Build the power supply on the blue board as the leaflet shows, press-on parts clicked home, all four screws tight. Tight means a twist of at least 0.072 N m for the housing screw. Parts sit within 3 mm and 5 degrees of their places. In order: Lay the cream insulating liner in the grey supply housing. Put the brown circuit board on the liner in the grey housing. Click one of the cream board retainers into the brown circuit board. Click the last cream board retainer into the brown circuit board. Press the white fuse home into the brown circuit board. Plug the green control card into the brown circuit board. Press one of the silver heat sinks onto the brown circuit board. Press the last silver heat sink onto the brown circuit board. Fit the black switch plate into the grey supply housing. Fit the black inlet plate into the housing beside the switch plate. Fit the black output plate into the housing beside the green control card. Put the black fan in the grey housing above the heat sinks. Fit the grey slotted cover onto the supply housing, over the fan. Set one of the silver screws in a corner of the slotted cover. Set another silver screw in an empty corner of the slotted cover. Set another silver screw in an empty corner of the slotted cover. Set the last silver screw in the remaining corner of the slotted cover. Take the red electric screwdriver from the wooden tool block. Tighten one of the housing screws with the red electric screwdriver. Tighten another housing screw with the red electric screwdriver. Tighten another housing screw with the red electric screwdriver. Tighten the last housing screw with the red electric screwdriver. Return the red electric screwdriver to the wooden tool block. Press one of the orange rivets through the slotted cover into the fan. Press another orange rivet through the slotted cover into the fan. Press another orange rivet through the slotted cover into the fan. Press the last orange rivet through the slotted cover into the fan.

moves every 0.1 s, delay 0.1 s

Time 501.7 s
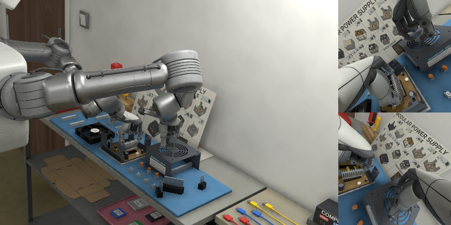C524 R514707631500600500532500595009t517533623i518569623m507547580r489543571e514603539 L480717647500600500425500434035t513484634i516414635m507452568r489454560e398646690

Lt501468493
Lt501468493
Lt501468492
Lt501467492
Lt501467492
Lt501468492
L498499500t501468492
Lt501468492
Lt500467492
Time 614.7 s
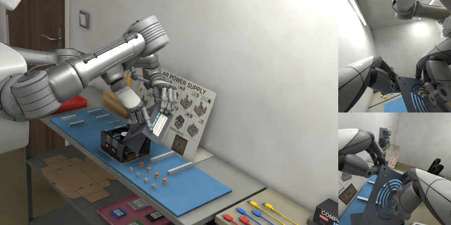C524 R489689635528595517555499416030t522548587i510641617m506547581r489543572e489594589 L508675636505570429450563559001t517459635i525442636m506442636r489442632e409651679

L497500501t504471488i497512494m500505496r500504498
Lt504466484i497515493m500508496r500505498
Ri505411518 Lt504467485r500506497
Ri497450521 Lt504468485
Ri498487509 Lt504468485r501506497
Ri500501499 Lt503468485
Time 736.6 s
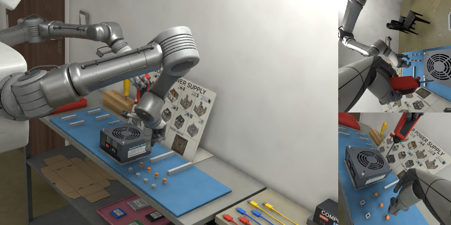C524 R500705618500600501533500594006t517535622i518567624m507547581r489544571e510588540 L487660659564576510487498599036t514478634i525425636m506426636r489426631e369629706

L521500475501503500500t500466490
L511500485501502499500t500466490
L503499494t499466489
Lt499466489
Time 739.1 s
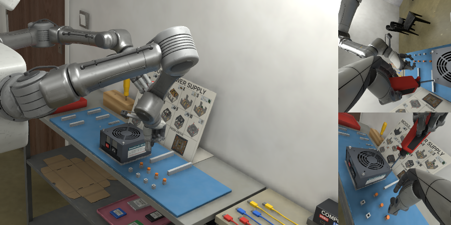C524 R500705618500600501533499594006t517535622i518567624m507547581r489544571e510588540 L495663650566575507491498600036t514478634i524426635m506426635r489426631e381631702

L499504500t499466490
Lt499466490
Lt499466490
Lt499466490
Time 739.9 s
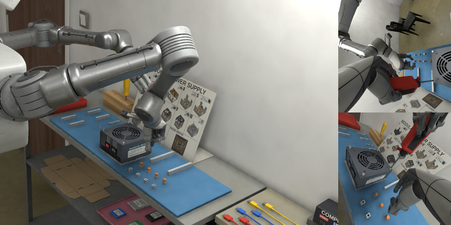C524 R500704618500600501533499594006t517535622i518567624m507547581r489544571e510588540 L495663650566575507491498600036t514478634i524426635m506426635r489426631e381631702

Lt498466490
Lt498466490
L499505499t498466490
Lt498466490
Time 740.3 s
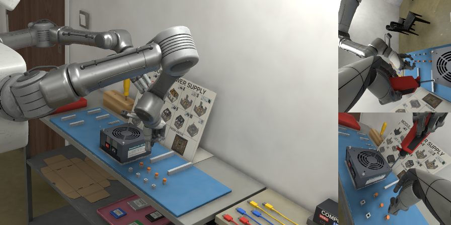C524 R500704618500600501533499594006t517535622i518567624m507547581r489544571e510588540 L495663650566575507491498600036t514478634i524426635m506426635r489426631e381631702

Lt498466490
Lt498466490i499518495
Lt498466490
Lt498466490
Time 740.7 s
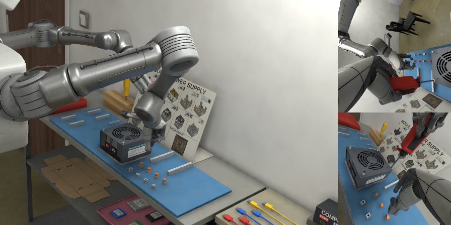C524 R500704618500600501533499594006t517535622i518567624m507547581r489544571e510588540 L495663650566575507491498600036t514478634i524426635m506426635r489426631e381631702

Lt498466490
Lt498466490
Lt498466490
Lt498466490
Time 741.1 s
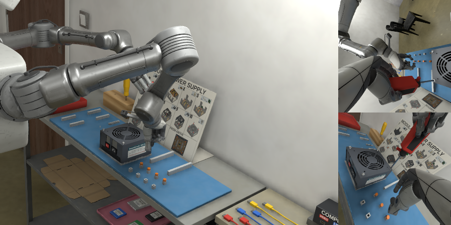C524 R500704618500600501533499594006t517535622i518567624m507547581r489544571e510588540 L495663650566575507491498600036t514478634i525426635m506426635r489426631e381631702

L499505500t498466490
Lt498466490
Lt498466490
Lt498466490
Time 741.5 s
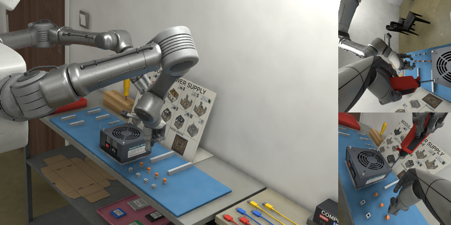C524 R500704618500600501533499594006t517535622i518567624m507547581r489544571e510588540 L495664650566575507491498600036t514478634i525426635m506426635r489426631e381631702

Lt498466490
Lt498466489
Lt498466490
Lt498466490
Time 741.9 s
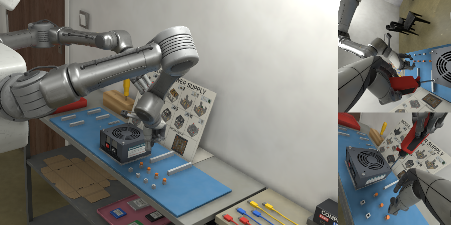C524 R500704618500600501533499594006t517535622i518567624m507547581r489544571e510588540 L495664650566575507491498600036t514478634i525425636m506426635r489426631e381631702

L499504499500501501500t498467490
Lt498467490i498520494
Lt498467490
Lt497467490
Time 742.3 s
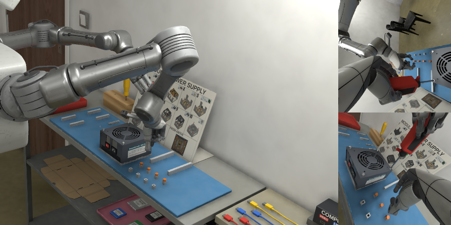C524 R500704618500600501533499594006t517535622i518567624m507547581r489544571e510588540 L495664650565575508490499599036t514477634i524425636m506426636r489427631e381631702

Lt497468490
Lt497468490r500505498
L499502499t497468490i500522493m501512495
L499500499500501500500t497468491
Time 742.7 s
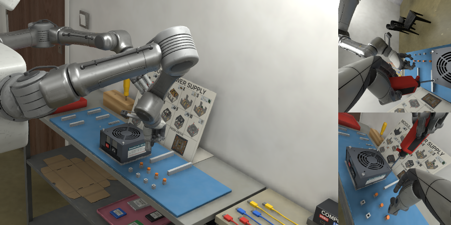C524 R500704618500600501533499594006t517535622i518567624m507547581r489544571e510588540 L495664650565575508489498599036t514477633i523424636m506425636r489426631e381631702

L499499499500499500500t497468491
L499499499500496500500t496468490
L499498498500495500500t496468490
L499497498501496500500t496468491i498521494
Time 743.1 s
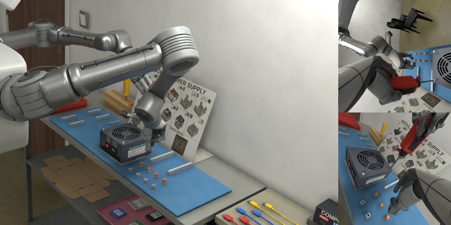C524 R500705618500600501533500594006t517535622i518567624m507547581r489544571e510588540 L495664650565575511485499599036t514477634i525424636m507425636r489426631e380631702

L498494498501498500500t497467491i498520494r500505499
L497490498t497467490m499511496
L491488492t497466490i498519494r500504499
L482487484500502499500t497466490r500505499
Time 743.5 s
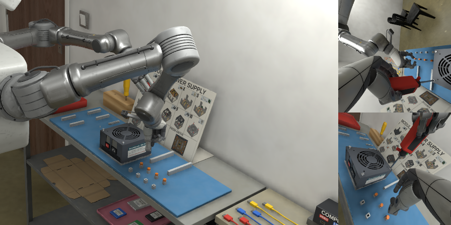C524 R500705618500600501533500594006t517535622i518567624m507547581r489544571e510588539 L495663649563576514480498598036t514478634i526425636m507426635r489426631e381630702

L473491476500504500500t497466490e489495504
L468495471500506500500t497466490e489495504
L466497469500506500500t497466490
L466499468499506501500t497466490
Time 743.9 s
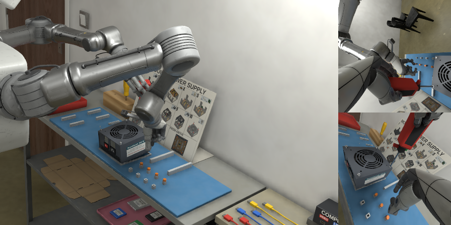C524 R500704618500600501533499594006t517535622i518567624m507547581r489544571e510588539 L486660642565575513484497599036t514478634i526426636m507426636r489426631e376628704

L469498470498505501500t497466490
L473501474498505501500t497466489
L483501484t497466490
L493501494t497466490r500506498
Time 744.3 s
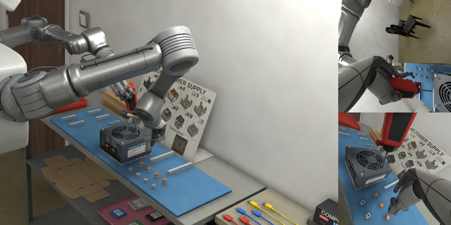C524 R500704618500600501533499594006t517535622i518567624m507547581r489544571e509588539 L473660630565575509490497599036t514478634i527426635m506426636r489426631e372629705

Lt497466490
Lt498466490
Lt498465490r500505499
Lt498465490
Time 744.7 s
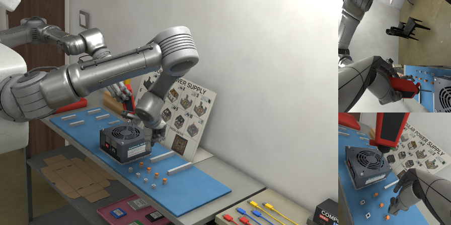C524 R500705618500600501533500594006t517535622i518567624m507547581r489544571e509588540 L472660629565576507491498600036t514479634i527426635m506426636r489426631e372629706

Lt498465490
L499498499499501502500t498465489
L500497500498501505500t498465489r500506498
L500496499497501506500t498465489
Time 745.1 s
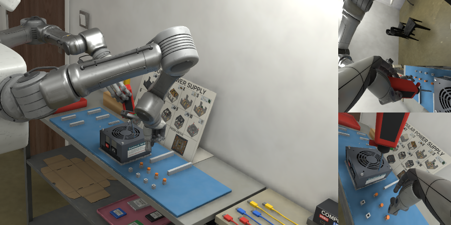C524 R500704618500600501533499594006t517535622i518567624m507547581r489544571e509588539 L472660629564577506492499600036t514479634i527426635m506426636r489426632e372629705

L500495499497501506500t498465489
L499495499496501507500t498465489
L499495499496501507500t498465489
L500496498497502507500t498465489r500505499
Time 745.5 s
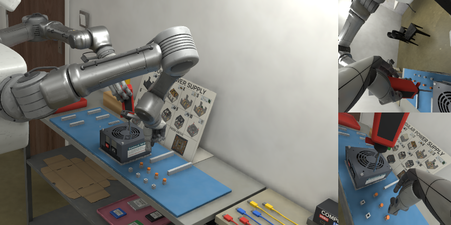C524 R500705618500600501533500594006t517535622i518567624m507547581r489544571e509588539 L472660629556583502493502600036t514479634i527426635m506426636r489427631e375625705

L500496498497502507500t498465489
L499497499497501506500t498465489
L499499499498500504500t498465489
L499499499499500502500t498465489i496518494r500506498
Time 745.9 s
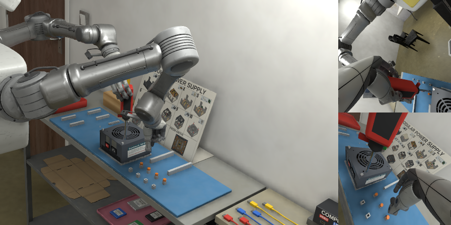C524 R500705618500600501533500594006t517535622i518567624m507547581r489544571e509588539 L472659628548588497495506600036t514479634i527426635m506426636r489426632e378624704

Lt498465489
L498498500t498465489
Lt498465490r500505499
Lt498465490i498519495
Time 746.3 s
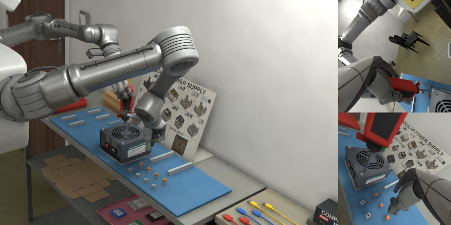C524 R500705618500600501533499594006t517535622i518567624m507547581r489544571e509588539 L472659628546589496495507600036t514479634i525426635m506426636r489427631e378624703

Lt498465489
Lt498465489
L497499499501501499500t498465489
L494499498501503498500t498465489
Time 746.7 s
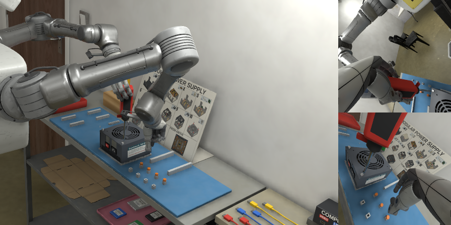C524 R500705618500600501533500594006t517535622i518567624m507547581r489544571e509588539 L472659628546589496495507600036t514479634i525426635m506426636r489427631e378624703

L492499498501504497500t498465489
L491499498501504497500t498465489
Lt498465489
L497499500t498465489
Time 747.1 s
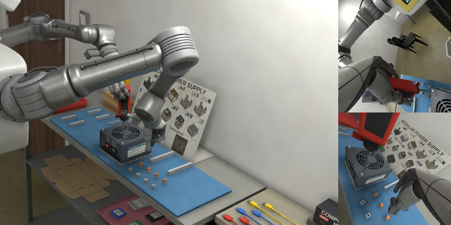C524 R500705618500600501533500594006t517535622i518567624m507547581r489544571e509588539 L469659628549587495501506600036t514479634i525426635m506426636r489427631e376625704

Lt498465489
Lt498465489
L498498499t498465489
Lt498465489
Lt498465489
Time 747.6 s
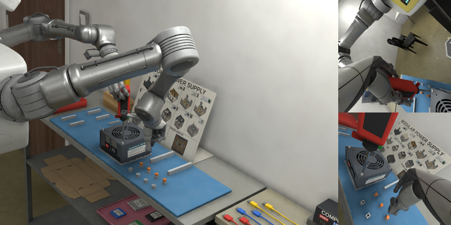C524 R500705618500600501533500594006t517535622i518567624m507547581r489544571e509588539 L469660628549587494501506600036t514479634i525426635m506426636r489427631e376625704

Lt498465489
L499499499t498465489
L499501499500501500500t498465489
L499503500t498465489
L499503500t498465489e503500500
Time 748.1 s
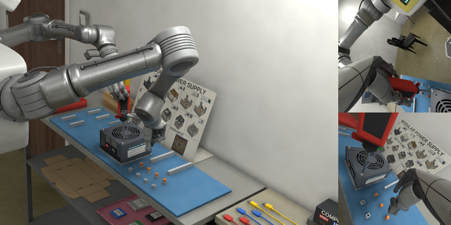C524 R500705618500600501533499594006t517535622i518567624m507547581r489544571e509588539 L469660628548587494502506600036t514479634i525426635m506426636r489427631e376626704

L499502500t498465489
L498501499t498465489
L498502499t498465489
L499502500t498465489
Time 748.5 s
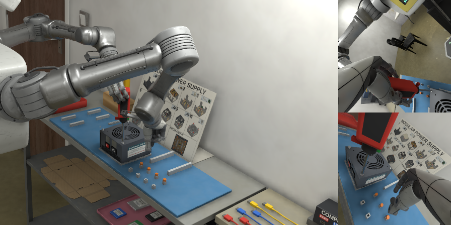C524 R500705618500600501533499594006t517535622i518567624m507547581r489544571e509588539 L469662628549587494502506600036t514479634i525426635m506426636r489427631e376626704

L499503500t498465489r501506498
Lt498465489
Lt498465489
Lt498466489r500505499
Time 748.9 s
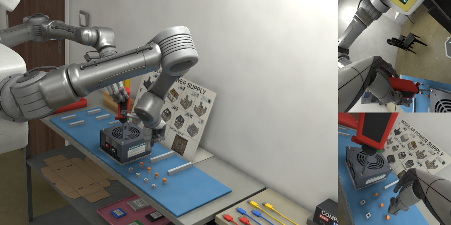C524 R500704618500600501533499594006t517535622i518567624m507547581r489544571e509588540 L469662628549587494502506600036t514479634i525426635m506426636r489427631e376626704

Lt498466489
L499503500t498466489
Lt498465489
Lt498465489
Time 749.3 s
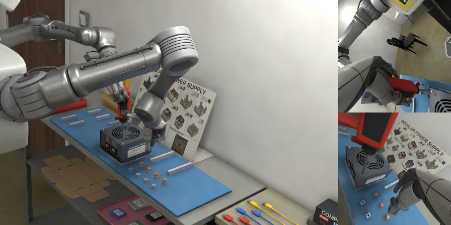C524 R500705618500600501533499594006t517535622i518567624m507547581r489544571e509588540 L469662628549587494502506600036t514479634i525426635m506426636r489427631e376626704

Lt498465489
Lt498465490m501510496
Lt498465490
L499503499t498465490
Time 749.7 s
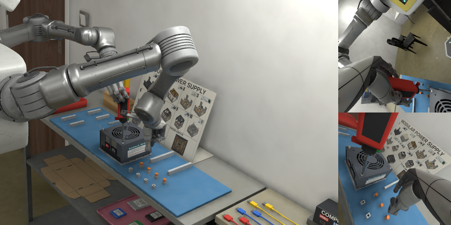C524 R500705618500600501533499594006t517535622i518567624m507547581r489544571e509588540 L469662628549587494502506600036t514479634i525426635m507426636r489427631e376626704

Lt498465489
L499503500t498465489
Lt498465489
Lt498465490
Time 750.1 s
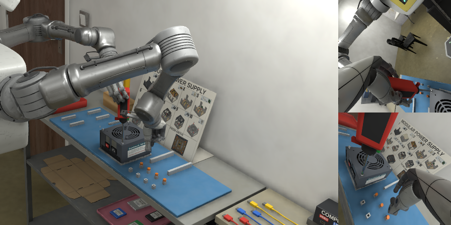C524 R500704618500600501533499594006t517535622i518567624m507547581r489544571e509588540 L469662628549587494502506600036t514479634i525426635m507426635r489427631e376626704

Lt498465490
Lt498465489
L499504500t498465489
Lt498465489
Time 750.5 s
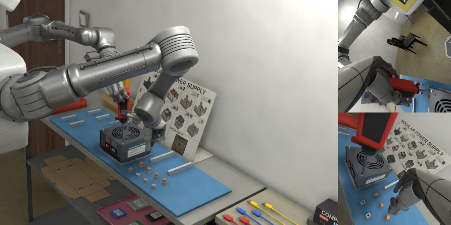C524 R500705618500600501533499594006t517535622i518567624m507547581r489544571e509588540 L469662628549587494502506600036t514479634i525426635m507426635r489427631e376626704

Lt498465490
Lt498465489
Lt498465489
Lt498465489
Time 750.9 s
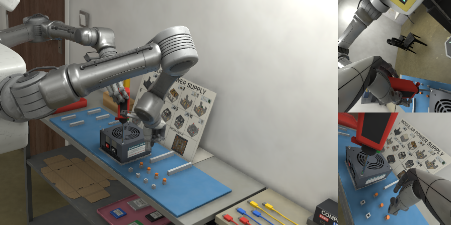C524 R500704618500600501533499594006t517535622i518567624m507547581r489544571e509588540 L469662628549587494502506600036t514479634i525426635m507426635r489427631e376626704

Lt498465490r500506498
Lt498465490
Lt498465490
Lt498465490r500505499
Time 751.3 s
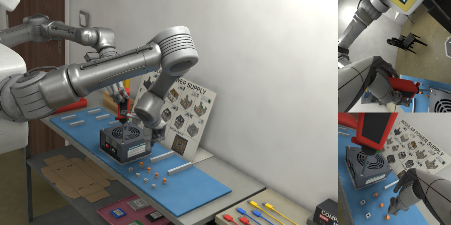C524 R500704618500600501533499594006t517535622i518567624m507547581r489544571e509588540 L469662628549587494502506600036t514479634i525426635m507426635r489427631e376626704

L499504499t499465489
Lt499465489
Lt499465489
Lt499465489
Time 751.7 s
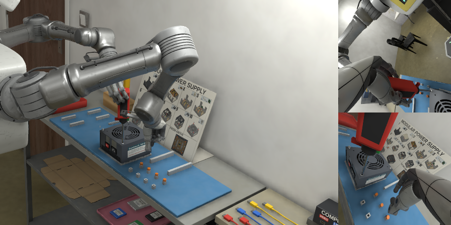C524 R500704618500600501533499594006t517535622i518567624m507547581r489544571e509588540 L469662628549587494502506600036t514479634i525426635m507426635r489427631e376626704

Lt499465490
Lt499465490
Lt499465490
Lt499465490
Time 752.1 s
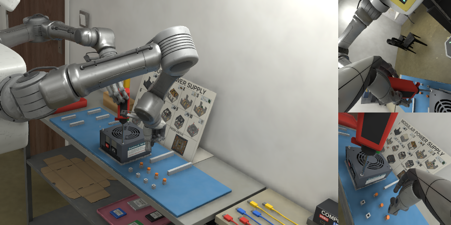C524 R500704618500600501533499594006t517535622i518567624m507547581r489544571e509588540 L469662628549587494502506600036t514479634i525426635m507426635r489427631e376626704

Lt499465490
Lt499465489
Lt499465489
Lt499465489
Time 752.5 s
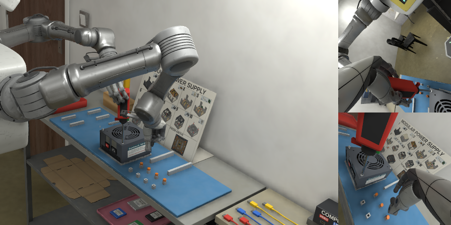C524 R500704618500600501533499594006t517535622i518567624m507547581r489544571e509588540 L469663628549587494502506600036t514479634i525426635m507426635r489427631e376626704

Lt499465489
Lt499465490
Lt499465490
Lt499465490
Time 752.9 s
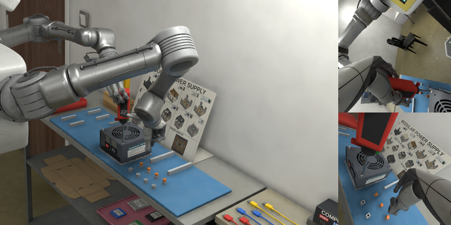C524 R500704618500600501533499594006t517535622i518567624m507547581r489544571e509588540 L469663628549587494501506600036t514479634i525426635m507426635r489427631e376627704

Lt499466490
Lt499466490
Lt499466490
Lt499466490r501506498
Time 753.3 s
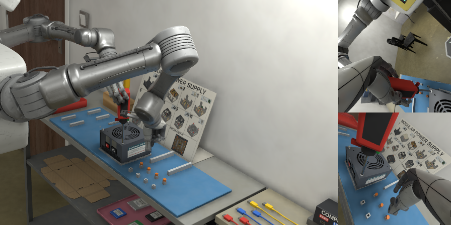C524 R500704618500600501533499594006t517535622i518567624m507547581r489544571e509588540 L469663628549587494501506600036t514478634i525425636m507426636r489427631e376626704

Lt499466490
Lt499466490i498520494
L499502500t499466490
Lt499466490r500505498
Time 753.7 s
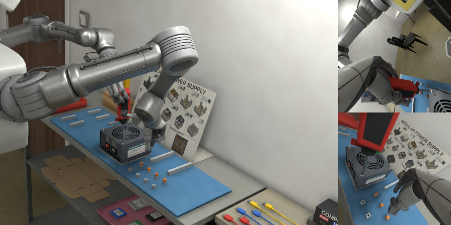C524 R500704618500600501533499594006t517535622i518567624m507547581r489544571e509588540 L469663628549587495500506600036t514478634i524425636m507426636r489428631e376626704

Lt499466490
Lt499466490
Lt499467490
Lt499467490m500511495
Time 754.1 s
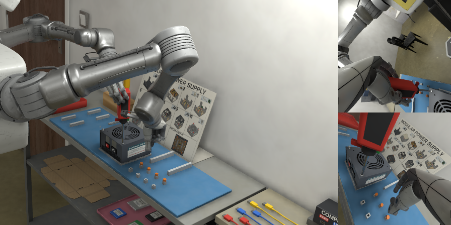C524 R500704618500600501533499594006t517535622i518567624m507547581r489544571e509588540 L469663628549587495500506600036t514478634i524425636m507426636r489428631e376626704

L499503500t498467490
Lt498467490
Lt498467490
Lt498467490
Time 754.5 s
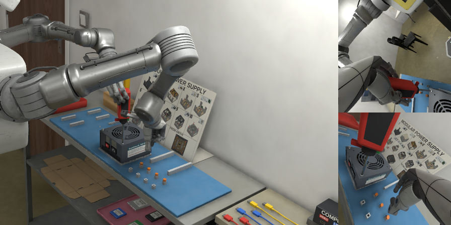C524 R500704618500600501533499594006t517535622i518567624m507547581r489544571e509588540 L469663628549587495499506600036t514478634i524425636m506425636r489427631e376626704

Lt498467490
Lt498467490m500512495
Lt498467490
L499502499t498467490
L499500499501502500500t498467490
L499499498501499500500t498467490
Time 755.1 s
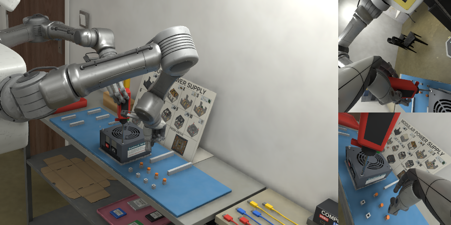C524 R500704618500600501533499594006t517535622i518567624m507547581r489544571e509588540 L469663628549587495499506600036t514477634i524425636m506425635r489427631e376626704

L499499498500496500500t498467490
L499499498500495500500t498467490
L499499498500494500500t498467490r501505499
L499498497500494499500t498467490
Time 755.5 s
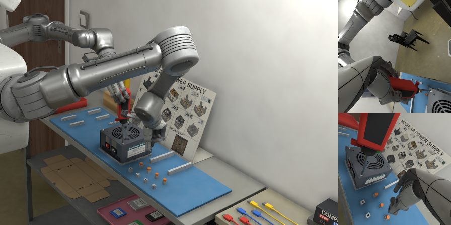C524 R500705618500600501533500594006t517535622i518567624m507547581r489544571e509588539 L469663628548588498493506600036t514478634i525425636m506426635r489427631e375626705

L499497498500495499500t498466490m500511496
L499496498500497499500t498466490
L498495499t498466490
L498495499t498466490
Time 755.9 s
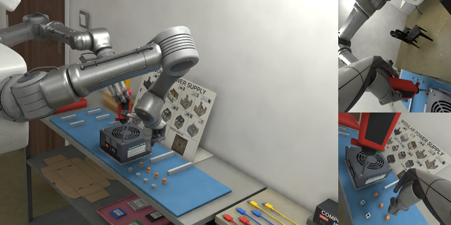C524 R500705618500600501533500594006t517535622i518567624m507547581r489544571e509588539 L470662627549587501486506599036t514478634i525425636m507426635r490427631e375625705

Lt498466490
Lt498466490
Lt498466490i498519494
Lt498466490
Lt498466490
L498498499500499500500t498465489
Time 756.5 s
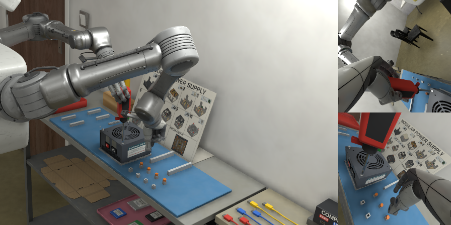C524 R500705618500600501533500594006t517535622i518567624m507547581r489544571e509588539 L470661627549587501486506599036t514479634i525426635m507426635r490427631e375625705

L498493499t498465489
L497487501500500500500t498465489
L490488509501503500500t498465489
L482493518501505500500t498465489e478495506
